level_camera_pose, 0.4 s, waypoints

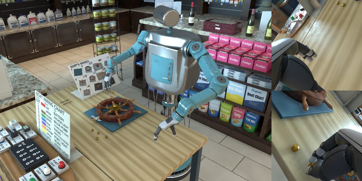R -259 958 1874, 0 100 0, -44 0 -90, 6, tips 15 35 125, 21 55 125, 4 57 125. L 144 871 1082, 0 100 0, 97 0 24, 96, tips 15 11 123, 21 -104 125, 4 -104 125. Base. Camera 991, -1 47 88, 100 3 0
R435739719500600500456500410006t500500500i500500500m500500500 L536718521500600500597500524096t500500500i500500500m500500500 B500500500

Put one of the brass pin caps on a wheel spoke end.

R434720709500600500456500410000t501513496i499493497m501495498 Li500499500
